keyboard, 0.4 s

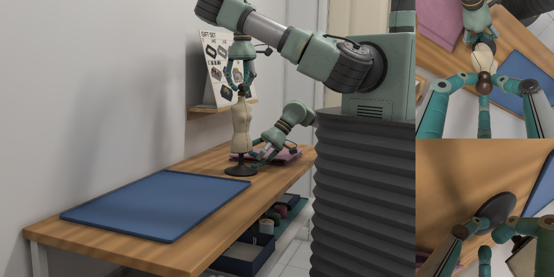R 161 365 1409, -62 76 -20, -72 -65 -24, 10, tips 0 0 146, 16 10 108, -17 10 108. L 113 93 1391, 0 100 -1, 61 0 -79, 24, tips 0 19 146, 18 -10 146, -17 -11 146. Base. Camera 1228, 0 19 98, 100 1 0

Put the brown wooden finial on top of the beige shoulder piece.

R> z7 L> a1 r3 q41 z12 thumb 0 6 0 index 4 -3 0 middle -5 -2 0
